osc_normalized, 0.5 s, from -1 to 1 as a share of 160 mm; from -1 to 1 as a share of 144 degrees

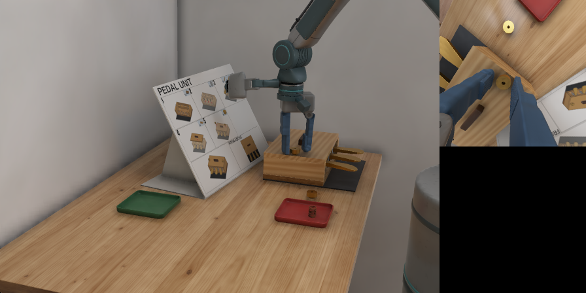R 291 508 96, 0 -1 -100, -45 89 -1, 36. Base. Camera -1160 123 561, 89 35 -30, 38 -93 2

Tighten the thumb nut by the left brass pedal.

[-0.049, -0.099, 0.003, 0.002, 0.005, 0.444, 0.19, 0.000, 0.000, 0.000]
